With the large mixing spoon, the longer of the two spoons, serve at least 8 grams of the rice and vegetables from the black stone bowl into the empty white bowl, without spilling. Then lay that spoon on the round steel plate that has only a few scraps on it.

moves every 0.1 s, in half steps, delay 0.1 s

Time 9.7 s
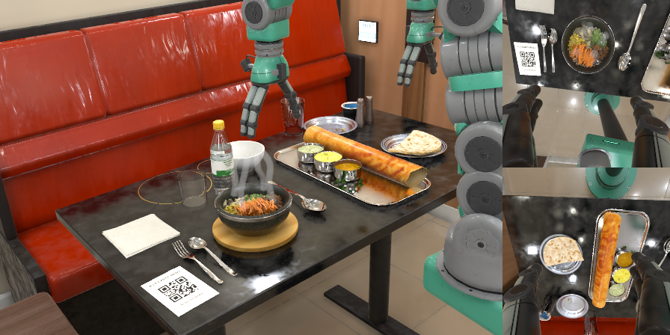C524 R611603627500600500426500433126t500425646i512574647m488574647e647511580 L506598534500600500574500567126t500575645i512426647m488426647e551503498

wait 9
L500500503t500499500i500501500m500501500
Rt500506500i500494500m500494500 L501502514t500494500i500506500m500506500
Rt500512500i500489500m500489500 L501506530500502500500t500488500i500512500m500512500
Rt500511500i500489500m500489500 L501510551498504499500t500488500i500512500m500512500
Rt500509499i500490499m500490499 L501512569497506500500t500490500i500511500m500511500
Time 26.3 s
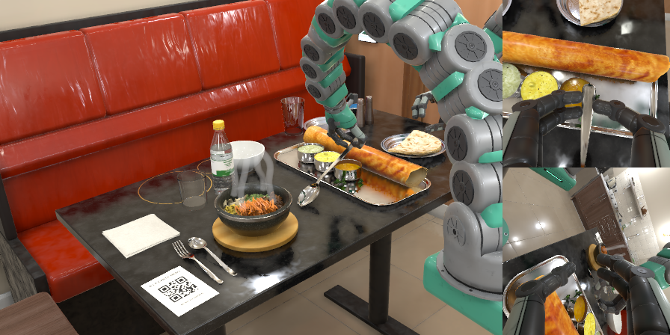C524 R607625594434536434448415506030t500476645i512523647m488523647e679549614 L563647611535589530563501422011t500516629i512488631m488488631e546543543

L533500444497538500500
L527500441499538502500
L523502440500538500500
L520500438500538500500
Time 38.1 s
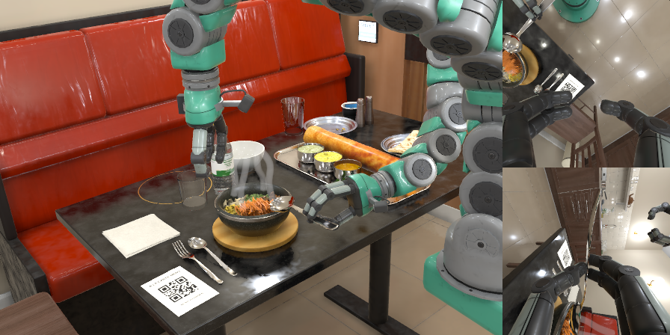C524 R521636492406512469488401496000t500494644i512508646m488506646e603578550 L477593458500600501486501401035t500527629i512474631m488474630e535515433

R460518494495520533500 L511500396498484499500e526516433
R463518503495518530500 L511500396499486502500
R471514509495514524500 L511500396499486502500
R484512510496508517500 L512500394498484499500e525496458
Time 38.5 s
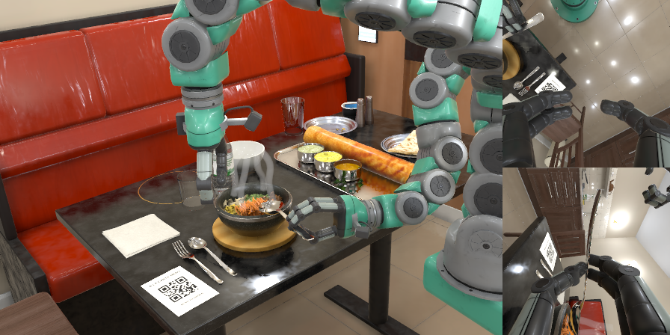C524 R513640493402492480508400500000t500494644i512508646m488506646e593594541 L480593435499600501498501400035t500527629i512474631m488474630e542518419

R492504509496504510500 L511500401498486499500
L509500413498488499500
L508498433500490500500
L505500454
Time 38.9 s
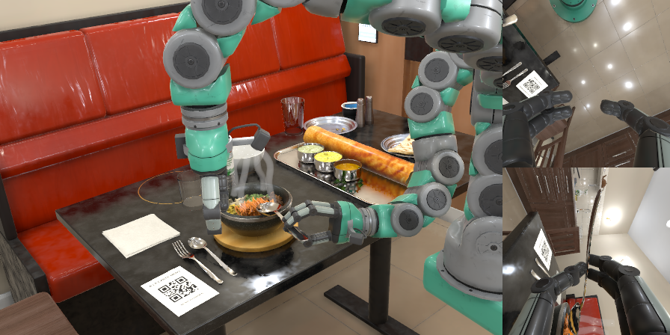C524 R512640494402488482512401501000t500494644i512508646m488506646e592597540 L483594417500600501506501400035t500527629i512474631m488474630e545518413

L504500477497498500500
hold
L500500500
hold
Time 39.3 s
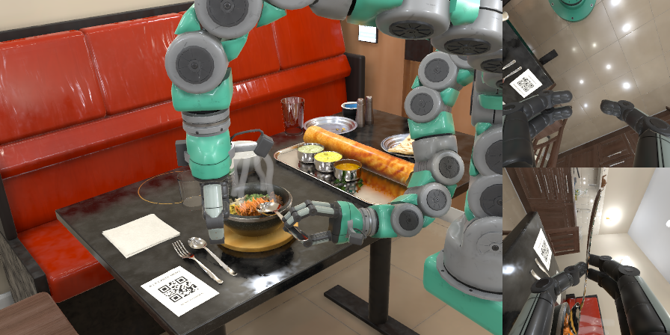C524 R512640494402487482513401501000t500494644i512508646m488506646e592597540 L483594413500600500508500400035t500527629i512474631m488474630e546518410

hold
R496500510
R493500523497500500500
R491502532494498500500
R490502536494496500500
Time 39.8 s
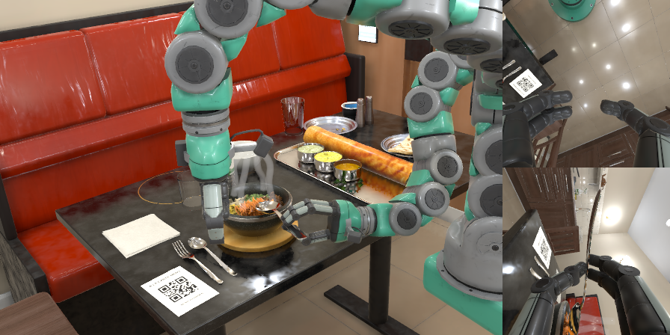C524 R511640497402487482513401503000t500494644i512508646m488506646e592597543 L483594413500600500508500400035t500527629i512474631m488474630e546518410

R488502538493498499500i500476487m500481490
R490500533491500498500
R490496533490500496500
R490492536490500496500
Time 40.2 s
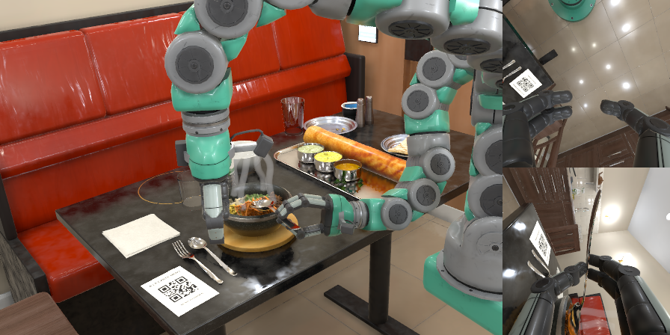C524 R508641505403487481512401509000t500494644i512508646m488506646e593597549 L483594413500600500508500400035t500527629i512474631m488474630e546518410

R488486535484502494500
R485478535477504493500
R483470538472504492500
R482464542470506492500
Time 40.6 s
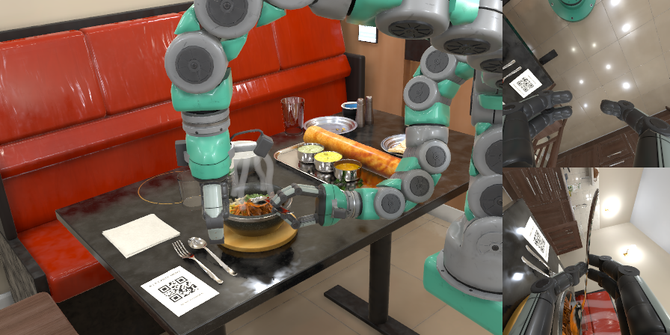C524 R506638512402488484508403521000t500494644i512508646m488506646e596595553 L483594413500600500508500400035t500527629i512474631m488474630e546518410

R483462538468508491500
R485460532465506491500
R489464531465506491500e519468509
R488466532465508491500e510460504
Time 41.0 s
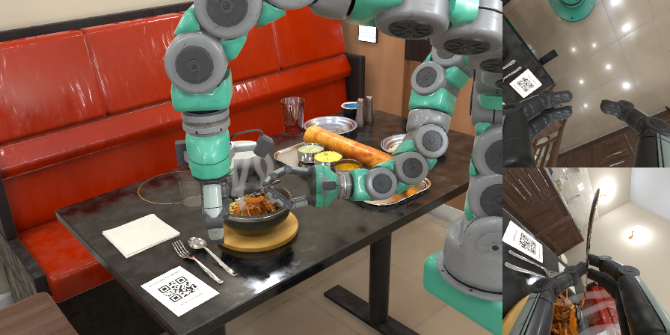C524 R502629521401492492503412547000t500494644i512508646m488506646e602587557 L483594413500600500508500400035t500527629i512474631m488474630e546518410

R487466534467506492500e507458501
R488470535467506492500e507460504
R491484532468506494500t500520489i500476486m500480489e502472501
R493500526471506496500e502490501
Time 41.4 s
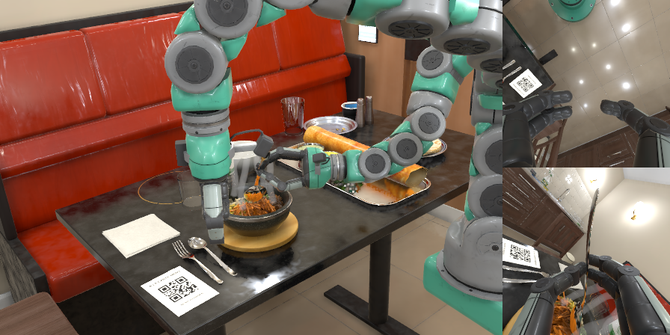C524 R499623527400497497501424565000t500494644i512508646m488506646e603580558 L483594413500600500508500400035t500527629i512474631m488474630e546518410

R494510522476506497500e497500500
R496514520479506497500e491500498
R496518517480504499500i500478487m500479488e491506498
R497524513483504498500
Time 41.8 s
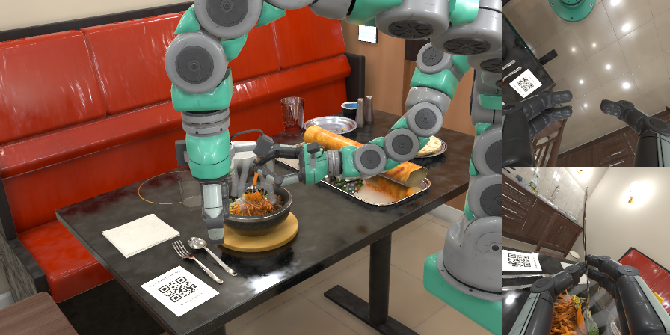C524 R498624533400499502502438579000t500493644i512506646m488507646e603579557 L483594413500600500508500400035t500527629i512474631m488474630e546518410

R497528513484502500500
R497528516486502501500i500481489m500477487
R497526521489502501500e505532512
R497526531492502501500e508532518
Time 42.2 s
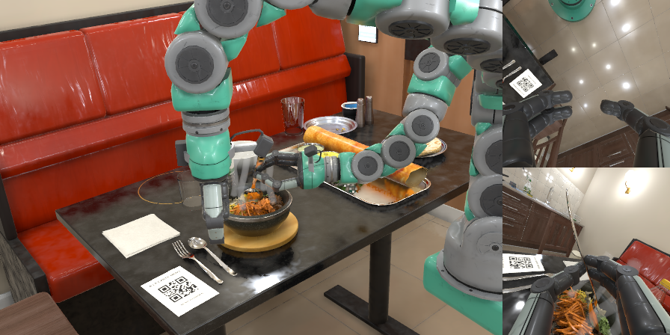C524 R497630536400500504503449586000t500493645i512504645m488509647e602585559 L483594413500600500508500400035t500527629i512474631m488474630e546518410

R497526531500500503500
R497528521507500504500t500522488i500484491
R499530502517500504500 L500500500
R502534486524498505500m500475486
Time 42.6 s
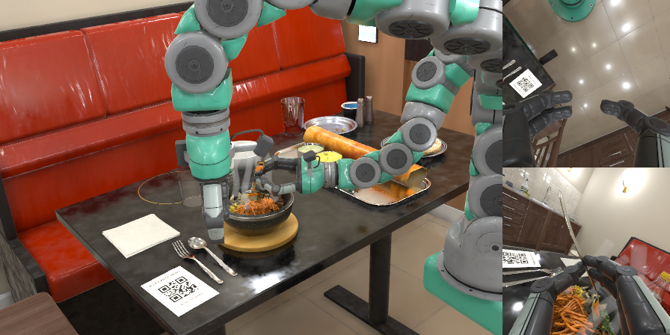C524 R496634540400498504505447585000t500492645i512503645m488509647e602589560 L483594413500600500508500400035t500527629i512474631m488474630e546518410

R503538479531498503500t500525485m500478489
R501536480534502503500
R500532482534502503500
R502530483534502503500
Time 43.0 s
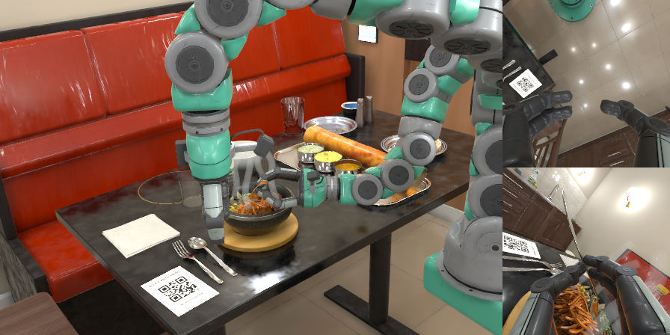C524 R497641534400493503507427568000t500493645i512504645m488509647e595595555 L483594413500600500508500400035t500527629i512474631m488474630e546518410

R503526481537502503500
R503522481537500503500 L500500500
R502516483536500502500
R500516484536502502500
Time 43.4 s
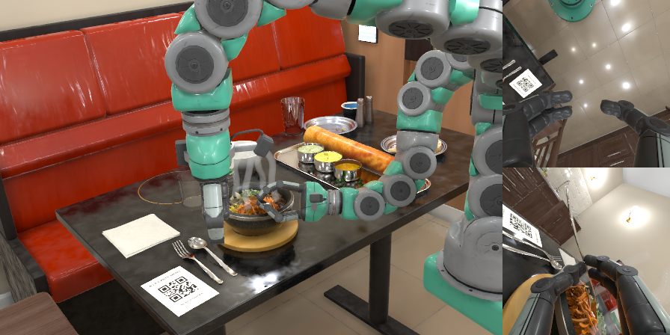C524 R498645531401490501510413549000t500493645i512504645m488509647e591598552 L483594413500600500508500400035t500527629i512474631m488474630e546518410

R502516486536502502500e488518487
R502516489534502503500
R502514489534500503500i500481489m500480489
R503512487531498503500
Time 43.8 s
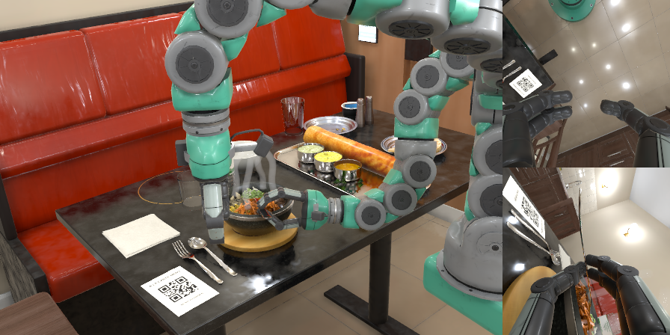C524 R498649528401488500512404524000t500493645i512506645m488507646e588601549 L483594413500600500508500400035t500527629i512474631m488474630e546518410

R506508487531496503500
R506506487530496505500t500524486i500479489m500482491
R506504490527496505500
R506504490526494504500
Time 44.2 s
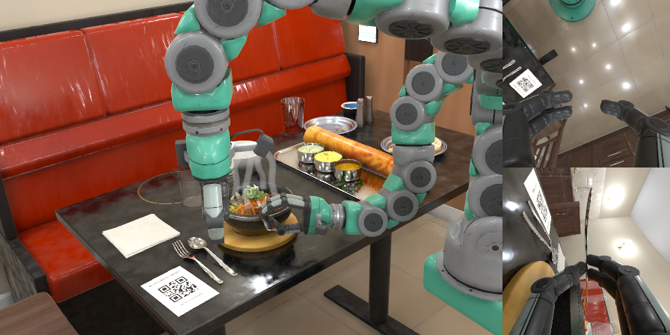C524 R499651525401486494514401501000t500493644i512507646m488506646e586603547 L483594413500600500508500400035t500527629i512474631m488474630e546518410

R508502488521492503500i500477487
R510500485516490503500
R512500486516488503500
R510500488516488503500
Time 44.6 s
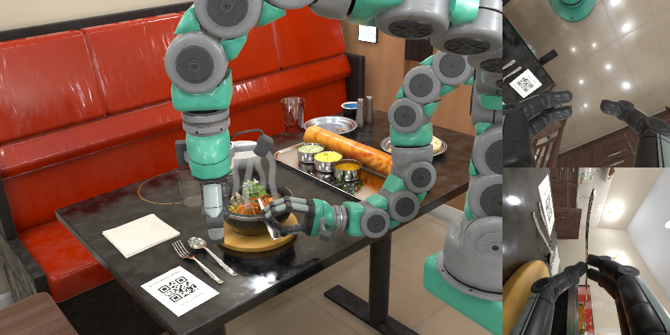C524 R502651522402484485518403485000t500493644i512507646m488506646e585603549 L483594413500600500508500400035t500527629i512474631m488474630e546518410

R509498489513490503500
R508498494510492504500
R505498494
hold
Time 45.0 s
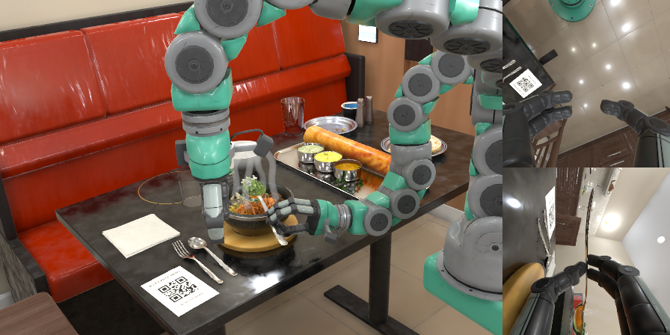C524 R504651519404484477522405478000t500493645i512507646m488506646e585603551 L483594413500600500508500400035t500527629i512474631m488474630e546518410

R500500500502500501500
Rt500523486m500484492
hold
hold
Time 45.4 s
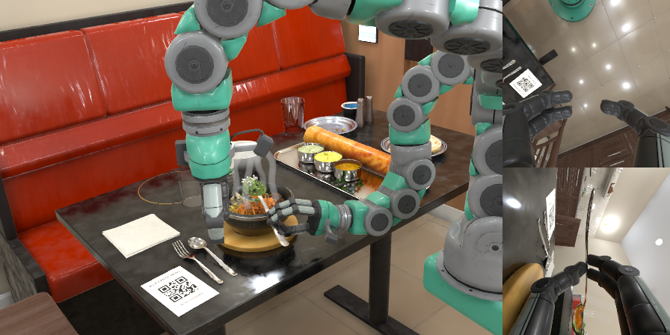C524 R504651519404483477522405477000t500493644i512507646m488506646e585603551 L483594413500600500508500400035t500527629i512474631m488474630e546518410

hold
Ri500476486
hold
hold
